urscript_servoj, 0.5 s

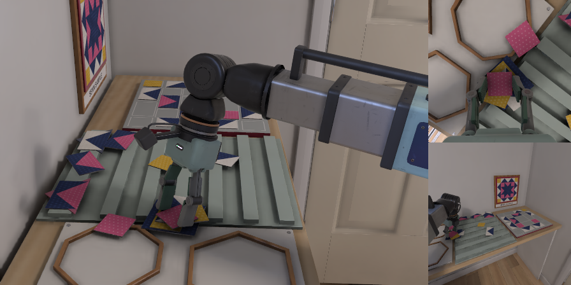R joints -15 94 69 66 16 -87 116, 634 220 39, 5 30 -95, 98 -19 -1, 50. Torso joints 546. Base. Camera 141 730 510, 57 -70 -44, -76 -65 4
servoj([-0.2574, 1.6379, 0.069, 0.066, 0.2869, -1.5130, 2.0277])
rq_move(122)
set_torso([0.546])
set_base([0.000, 0.000, 0.0000])

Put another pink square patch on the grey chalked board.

servoj([-0.1400, 1.6758, 0.092, 0.089, 0.2851, -1.5432, 2.0563])
rq_move(132)
